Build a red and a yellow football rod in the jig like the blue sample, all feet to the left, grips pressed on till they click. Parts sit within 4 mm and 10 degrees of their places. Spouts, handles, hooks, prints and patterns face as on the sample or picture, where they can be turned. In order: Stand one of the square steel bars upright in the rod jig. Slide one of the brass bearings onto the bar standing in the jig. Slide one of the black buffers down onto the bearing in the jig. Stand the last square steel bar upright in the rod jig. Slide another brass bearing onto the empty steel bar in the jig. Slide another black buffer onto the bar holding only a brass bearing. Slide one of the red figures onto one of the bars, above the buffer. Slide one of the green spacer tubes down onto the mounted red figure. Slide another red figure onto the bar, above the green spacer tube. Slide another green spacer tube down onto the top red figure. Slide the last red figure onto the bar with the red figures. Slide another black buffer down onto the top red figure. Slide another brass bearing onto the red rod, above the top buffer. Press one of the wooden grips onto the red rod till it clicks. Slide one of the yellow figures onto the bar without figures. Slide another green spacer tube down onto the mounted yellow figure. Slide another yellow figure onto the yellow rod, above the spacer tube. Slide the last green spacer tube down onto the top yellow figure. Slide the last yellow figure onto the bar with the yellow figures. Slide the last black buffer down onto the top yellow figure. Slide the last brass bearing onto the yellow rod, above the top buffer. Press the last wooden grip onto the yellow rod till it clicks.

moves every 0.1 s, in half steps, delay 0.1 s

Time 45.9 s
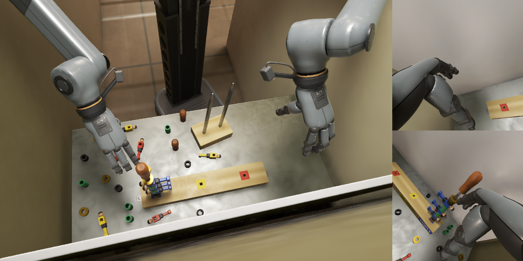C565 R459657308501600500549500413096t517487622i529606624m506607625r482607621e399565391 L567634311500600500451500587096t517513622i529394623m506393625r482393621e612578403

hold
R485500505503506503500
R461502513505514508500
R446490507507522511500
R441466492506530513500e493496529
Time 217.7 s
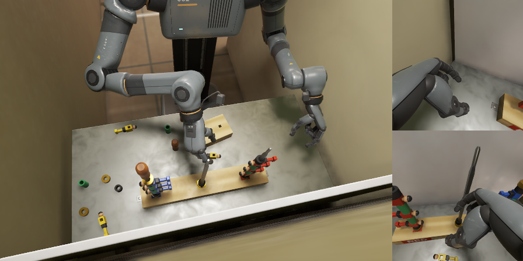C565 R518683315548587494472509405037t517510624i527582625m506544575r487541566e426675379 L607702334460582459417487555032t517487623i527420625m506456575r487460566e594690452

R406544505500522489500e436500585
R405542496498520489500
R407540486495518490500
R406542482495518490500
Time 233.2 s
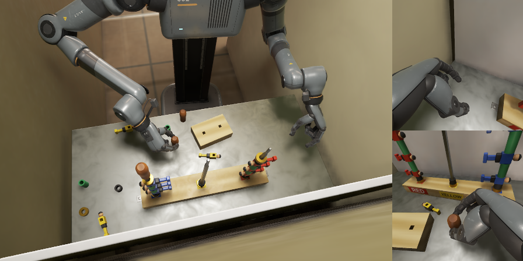C565 R490713334560576523520513403012t515526623i525564625m506544570r487540562e393655410 L607702334461582459417487555032t517487623i527420625m506456575r487460566e594690452

R551414479500504500500
R561412474m500500497r500500497
R566416474500504500500
R568416472498504499500m500500497r500501498e534518434
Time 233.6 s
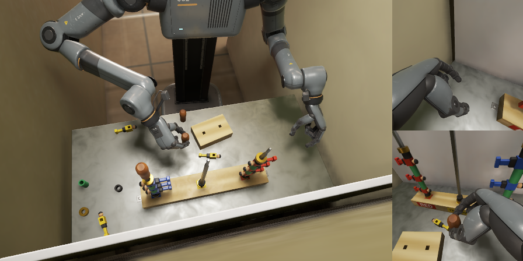C565 R501695330561576521518513402012t516525623i525564625m506544567r487540559e395656403 L607702334461582459417487555032t517487623i527420625m506456575r487460566e594690452

R566416472498506499500
R562414472500506500500
R559414473501508498500m500501499r500501499
R556412472501510498500
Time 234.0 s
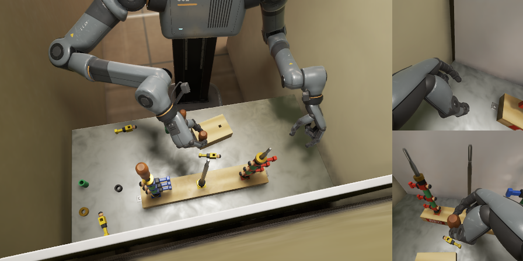C565 R515677324562576519513513402012t516525623i525564625m506544564r487541557e404659387 L607702334461582459417487555032t517487623i527420625m506456575r487460566e594689453

R554412469500510500500
R554414465500508500500
R556416459498506499500
R558416456498504499500e564458426
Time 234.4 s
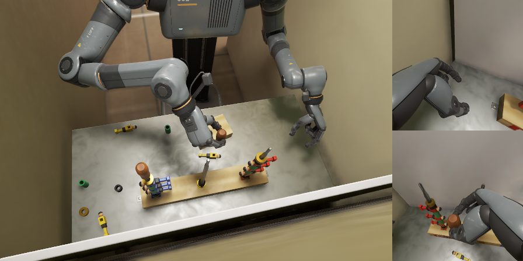C565 R527658317563576515507513401013t516525623i525564625m506545564r487542557e416657371 L607702334461582459417487555032t517487623i527420625m506456575r487460566e594689453

R559420456e567450431
R562422455500502500500
R561426457
R556438466498504499500
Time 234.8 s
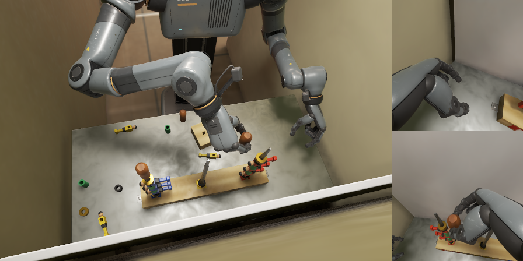C565 R540641308563576514505514401013t516525623i525564625m506545564r487542557e431647356 L607702334461582459417487555032t517487623i527420625m506456575r487460566e594689453

R546456475
R527478487
R508492497
hold
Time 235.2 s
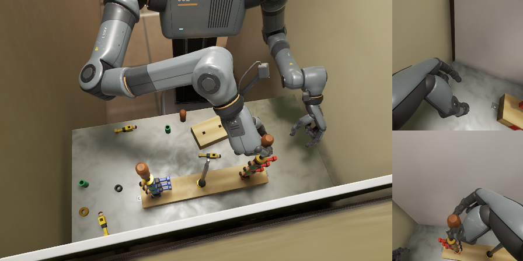C565 R548633303564576512504513401013t516525623i525564625m506545564r487542557e442640350 L607702334461582459417487555032t517487623i527420625m506456575r487460566e594689453

hold
hold
hold
R500502500t505515496r500501500
hold
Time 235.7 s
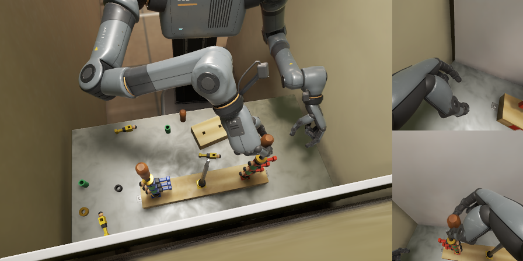C565 R548633303564576512504513401013t516525623i525564625m506545564r487542557e442640350 L607702334461582459417487555032t517487623i527420625m506456575r487460566e594689453

hold
hold
R524502505
R546504509
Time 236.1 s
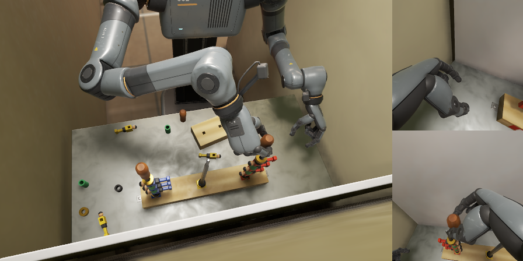C565 R548633303564576512504513401013t517525623i525564625m506545564r486543557e442641350 L607702334461582459417487555032t517487623i527420625m506456575r487460566e594689453

R542504507
R522506504
R506508502
R497512501
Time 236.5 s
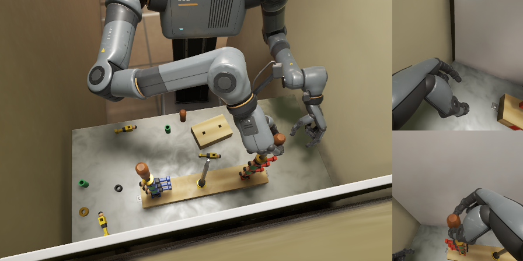C565 R556635305564576512504513401013t517525623i525564625m506545564r486543557e448640349 L607702334460582459417487555032t517487623i527420625m506456575r487460566e594689453

R498516499
R500516500
R502510501
hold
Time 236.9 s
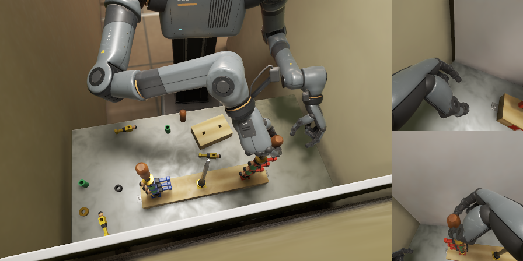C565 R556638304564576512504513401013t517525623i525564625m506545564r486543557e447642349 L607702334461582459417487555032t517487623i527420625m506456575r487460566e594689453

hold
R500510500t502519495i498481493
R500520500t504531489i498470486
R500522500t505537485i497465481
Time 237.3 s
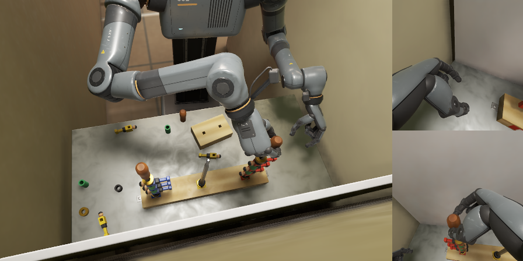C565 R556640304564576512504513401013t516525623i525564625m506545564r486543557e447643349 L607702334461582459417487555032t517487623i527420625m506456575r487460566e594689453

R498520499t506538484i497464480
R497518501t508538484
R499518502
R501520498
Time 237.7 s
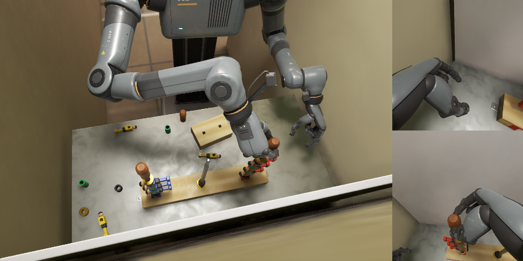C565 R555642305564576512504512401011t515527623i525563625m506545564r486543557e446645350 L607702334461582459417487555032t517487623i527420625m506456575r487460566e594689453

hold
hold
hold
R501522498
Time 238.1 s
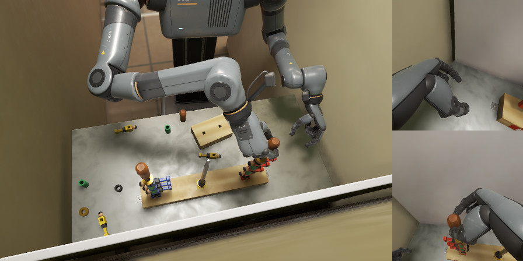C565 R555642305565575512504512401011t516527623i525563625m506545564r486543557e446645351 L607702335461582459417487555032t517487623i527420625m506456575r487460566e594689453

R501526498e496500500
R501528496
R501530496t505537484i497464481
R501534496
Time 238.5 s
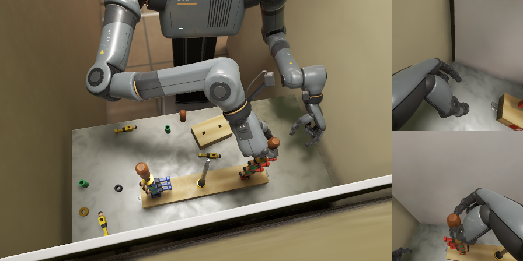C565 R555643305565575512504512401011t517527623i525564625m506545564r486543557e445645350 L607702335461582459417488555032t517487623i527420625m506456575r487460566e594689453

R501536496
hold
hold
hold
R503522493
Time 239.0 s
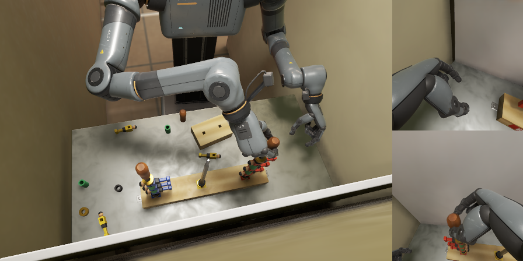C565 R555643305565575512504512401011t517527623i525564625m506545564r486543557e445645351 L606702335461582459417488555032t517487623i527420625m506456575r487460566e594689453

R502508494
R502500494
R501494496
R500494500
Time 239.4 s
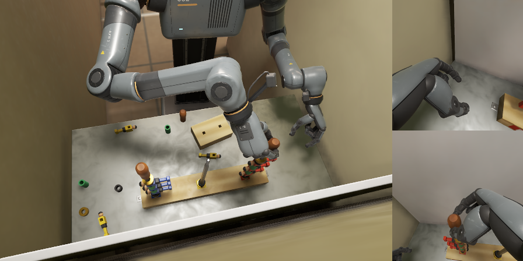C565 R556642304564576512504513401011t514527623i525564625m506545564r486543557e446644350 L607702334461582459417487555032t517487623i527420625m506456575r487460566e594690453

hold
hold
R500500500
R500504500
R498504499500500500500
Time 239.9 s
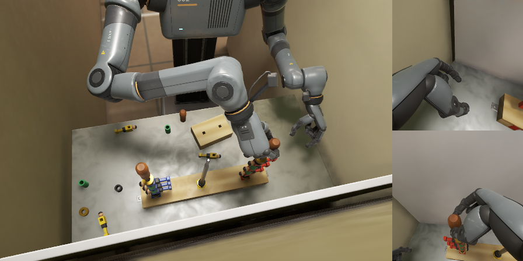C565 R556642305564576512504513401011t514527623i525564625m506545564r486543557e446644350 L607702334461582459417487555032t517487623i527420625m506456575r487460566e594690452

hold
Rt509536485i497463480
hold
Rt507528490i498471487
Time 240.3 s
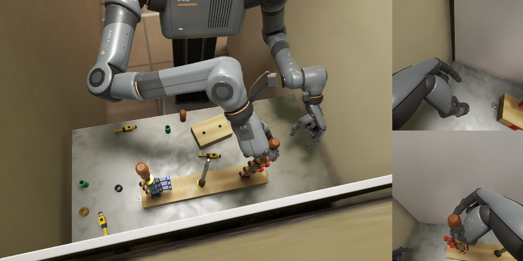C565 R556642305564576513503514401011t514527623i525564625m506545564r486543557e446644350 L607702334461582459417487555032t517487623i527420625m506456575r487460566e594690453

R500504500t502510498i499490497
Rt499500500i500501500
Rt499499500i500501500
Rt499498500i500501500
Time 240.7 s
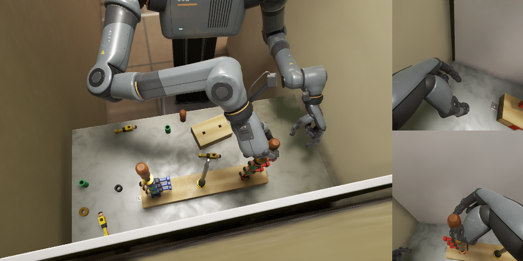C565 R556642305564576513503513401013t514526623i525566625m506545564r486543557e446644350 L607702334461582459417487555032t517487623i527420625m506456575r487460566e594690453

Rt500498500i500501500
R500498500t500495500i500505500m500500502r500499501
R500488500t502490500i501511499m500499505r500499505
R497478501500502500500t502492500m500498507r500497507
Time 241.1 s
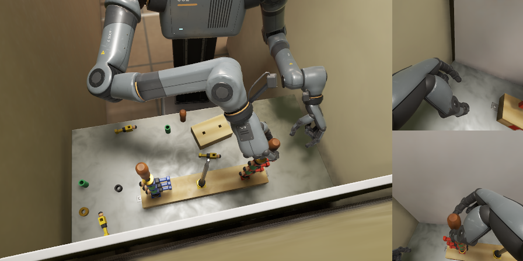C565 R556642304564576513503513401019t514522623i526569625m506545565r486542557e446644350 L607702334461582459417487555032t517487623i527420625m506456575r487460566e594690452

R487486506499512502500m500499507r500498507
R472502511498524506500t501499500i500502500m500500506r500499505
R452526518499532508500r500500503
R435542525501534509500
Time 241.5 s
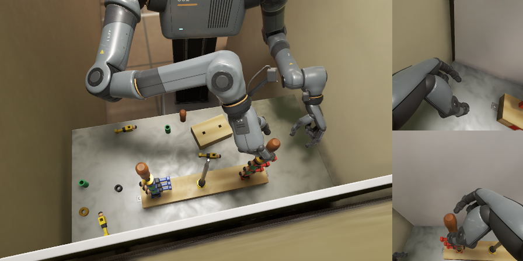C565 R551641306563578504491512401029t516515623i526577625m506544573r487540565e445643350 L607702334460582459417487555032t517487623i527420625m506456575r487460566e594690452

R424554527502534507500m500500501r500500501
R417560526501532509500e442526529
R415562526501528509500
R416562524502526507500
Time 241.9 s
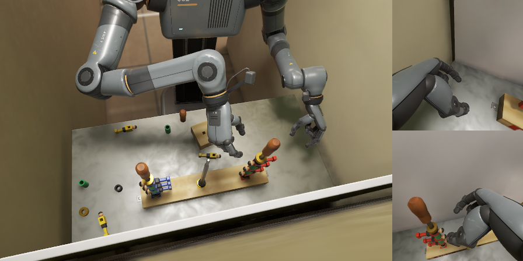C565 R535653310558581489467512406028t516516623i526577625m506544574r487540566e436649355 L607702334460582459417487555032t517487623i527420625m506456575r487460566e594690452

R415564521503526508500
R416564519503526508500
R415562515502524507500e444514547
R415562510502524505500e442508551
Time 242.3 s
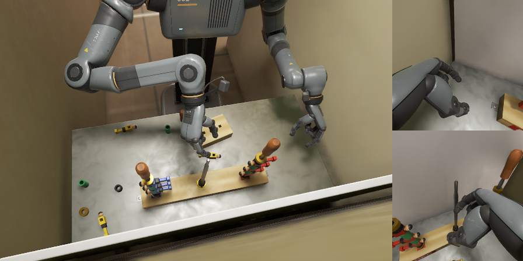C565 R516666314551584480449511415028t516516623i526577625m506544575r487540566e423655364 L607702334460582459417487555032t517487623i527420625m506456575r487460566e594689453

R414560506503524503500e446506552
R414560502503522503500e447504555
R413558493502522505500e452500552
R412556484501522503500e457494550
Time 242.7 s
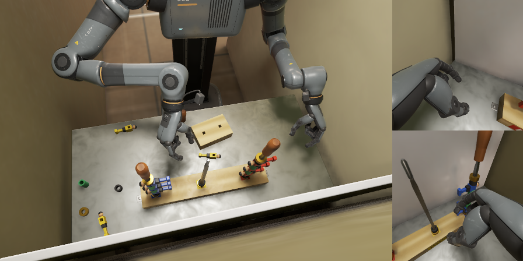C565 R497679315545585473435511425028t516516623i526577625m506544575r487540566e411656375 L607702334460582459417487555032t517487623i527420625m506456575r487460566e594690453

R413554476501520503500e461492545
R413552469501520503500e468490539
R416548462502522501500e475490531
R416546457500522500500e483490523
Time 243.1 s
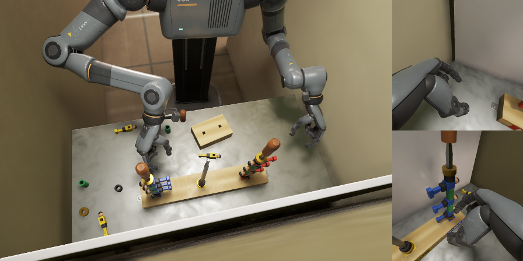C565 R478691308539586468424511436028t516516623i526577625m506544575r487540566e402655385 L607702334461582459417487555032t517487623i527420625m506456575r487460566e594690452

R417544454499520502500
R419540450499520502500
R421542449502522501500
R422540447502522501500
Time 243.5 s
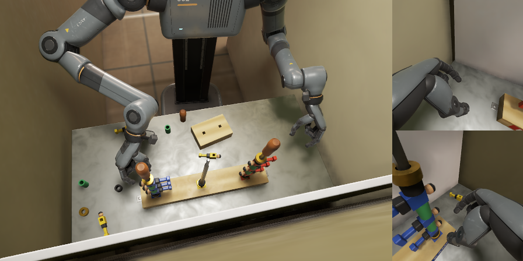C565 R461700297533587463415511449028t516516623i526577625m506544575r487540566e399653389 L607702334461582459417487555032t517487623i527420625m506456575r487460566e594690453

R423540443499522502500e509504488
R423540443499522502500
R425540444502522501500
R426542442502522501500
